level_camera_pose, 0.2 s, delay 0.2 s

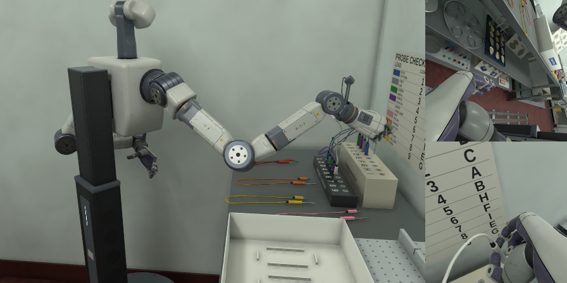R 546 345 1144, 54 65 53, 72 -2 -69, 0, tips 18 35 105, 19 57 107, 7 45 63, -10 43 56, -22 42 51. L -299 576 1449, -24 4 -97, -87 -46 20, 96, tips 15 12 123, 21 -106 124, 4 -106 125, -13 -107 122, -28 -104 102. Base. Camera 591, 0 31 95, 100 -1 0
R637586536554565553572498431000t500500500i500500500m500500500r500500500l500500500 L425644612476504403413454520096t500500500i500500500m500500500r500500500l500500500 B500500500

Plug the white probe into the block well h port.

R638597535555565553570500428000t502507497i502491494m500501499r499500499l500500499
